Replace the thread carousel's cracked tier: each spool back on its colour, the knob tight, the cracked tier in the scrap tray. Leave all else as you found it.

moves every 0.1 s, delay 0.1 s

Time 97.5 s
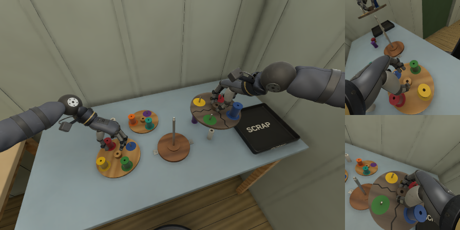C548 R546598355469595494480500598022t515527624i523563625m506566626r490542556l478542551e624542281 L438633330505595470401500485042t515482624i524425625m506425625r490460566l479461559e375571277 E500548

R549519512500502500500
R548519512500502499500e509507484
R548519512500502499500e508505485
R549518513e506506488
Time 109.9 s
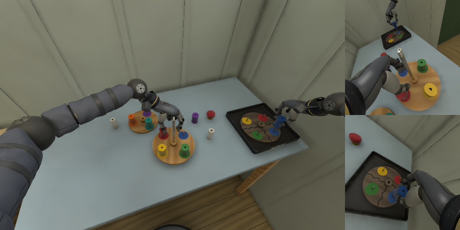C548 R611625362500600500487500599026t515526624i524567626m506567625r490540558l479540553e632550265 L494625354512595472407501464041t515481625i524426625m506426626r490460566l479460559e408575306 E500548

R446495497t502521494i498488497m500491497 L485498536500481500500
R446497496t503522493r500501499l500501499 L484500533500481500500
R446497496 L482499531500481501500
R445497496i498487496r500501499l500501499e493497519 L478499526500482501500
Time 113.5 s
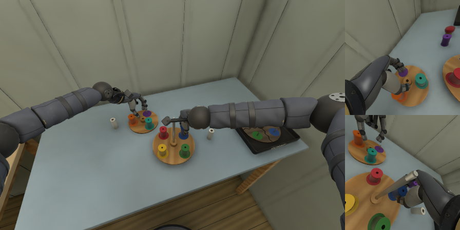C548 R510633353498600501487498599025t515527624i525567626m506567625r490543556l478542551e590560310 L458633380528595489463500407041t515481625i524426625m506426626r490460566l479460560e393572297 E500548

R500505500
R500505500
R500506500
R500505500
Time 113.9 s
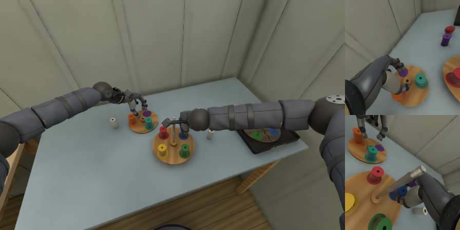C548 R510635354498600501487498599025t515527624i525567626m506567625r490543556l478542551e590562310 L458633380528595489463500407041t515481625i524426625m506426626r490460566l479460560e393572297 E500548

R500503499
hold
hold
R500500500t501511497i498493498m500495498 Lt500498500i500501500m500501500
Rt499500500i500499500m500499500
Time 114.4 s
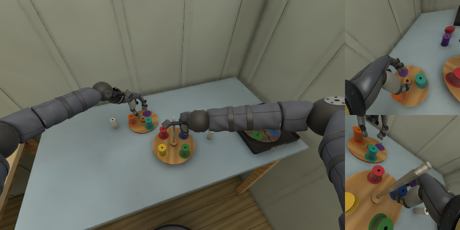C548 R510636353498600501487498599026t515526624i524567626m506567625r490543556l478542551e590562310 L458633380528595489463500407040t515481625i524426625m506426626r490460566l479460560e393572297 E500548

Rt500499500i500502500m500502500
Rt500498500i500503500m500503500
Rt500497500i500504500m500504500
Rt500493500i500507500m500507500r500499502l500499501
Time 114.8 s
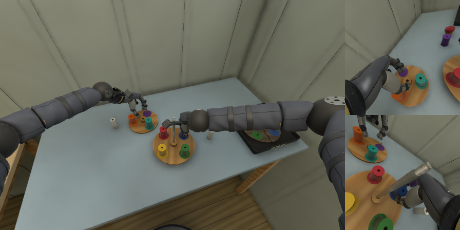C548 R510636353498600501487498599034t515523625i524571626m506571625r490543556l478542551e590562310 L458633380528595489463500407038t515480625i524427625m506427626r490460566l479460560e393572297 E500548

Rt500494500i500505500m500505500r500498506l501497503
Rt500497500r500499504l500499504
Rr500497504l501499503
Ri499500500r500499504l500501504
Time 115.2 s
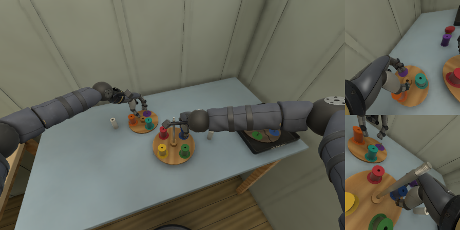C548 R510636353498600501487498599042t515518625i524575626m506575625r490541561l478540555e590562310 L458633380528595489463500407038t515480625i524427625m506427626r490460566l479460560e393572297 E500548

R500495500r500498503l501499504e501493501 L500503500
R500486500r500500502l501499504 L500510500
R506480500500498502500r500500502 L500518500
R518480501499495505500l500500501 L500525500500499499500
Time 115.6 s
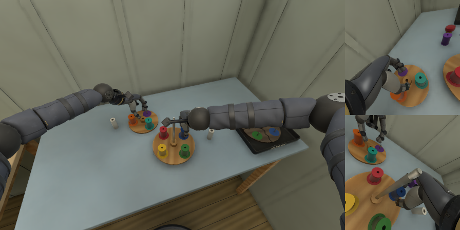C548 R511631353497600501485498599042t515518625i523575626m506575625r490540565l479539559e592559309 L458637380528595488463500407038t515480625i524427625m506427626r490460566l479460560e394574297 E500548

R529486501498492508500 L500526500
R536493501497490511500 L501522500
R540497502496490512500e541489469 L501513500
R541498502496489512500 L500505500
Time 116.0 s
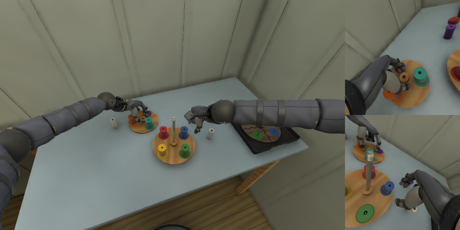C548 R527627354482598495471500596042t515518625i523575626m506575625r490540566l479539559e609555298 L458646380529595489464500407038t515480625i524427625m506427625r490460566l479460560e396579296 E500548

R537500502496489511500 L499501500
R534502502496491510500
R530505502496492509500e514498484
R521510502497494506500e509511488
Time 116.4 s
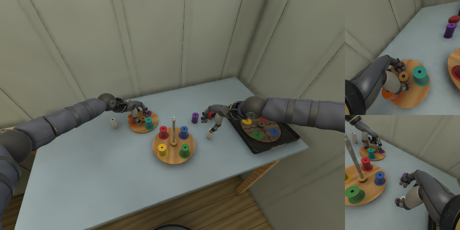C548 R539628355470595487460500591042t515518625i523575626m506575625r490540566l479539559e618551289 L458646380529595489464500407038t515480625i524427625m506427625r490460566l479460560e397579297 E500548

R512514501499496503500e503514495
R505510500
hold
hold
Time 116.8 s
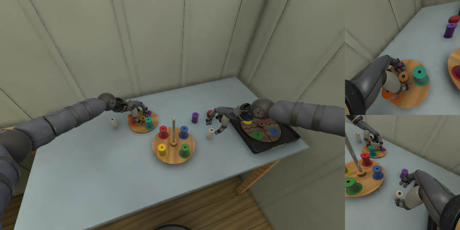C548 R542631355468594485456500590042t515518625i523575626m506575625r490540566l479539559e619555288 L458646380529595489464500407038t515480625i524427625m506427625r490460566l479460560e397579296 E500548

hold
R500509499499500501500t500501500i500499500
R500517499t501506499i500497499m500498500r500500499
R500521500t500502500i500498500r500500501
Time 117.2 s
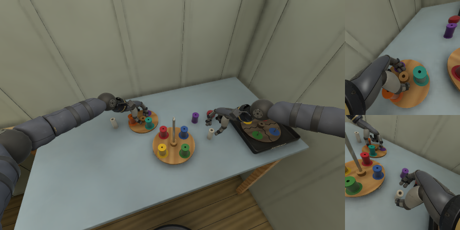C548 R542636355467593484456500590038t515521624i523573625m506574625r490540565l479539559e619556288 L458646380529595489464500407038t515480625i524427625m506427625r490460566l479460560e396579296 E500548

R500518500t500505500i500497500m500498500r500500499
R500511500t500498500i501500500m501500500r500500501
R500504500
Ri500501500
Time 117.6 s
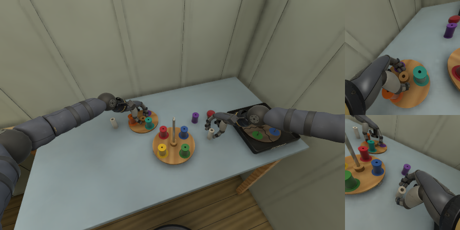C548 R542640355467593484456500590037t515521624i524573625m507573625r490540566l479539559e618559289 L458646380529595489464500407038t515480625i524427625m506427625r490460566l479460560e396579296 E500548

Rt500499500
Rt500504500i500496500m499496500
Ri500495500
Rt500504500i500495500m500495500
Rt500504500i500495500m500496500
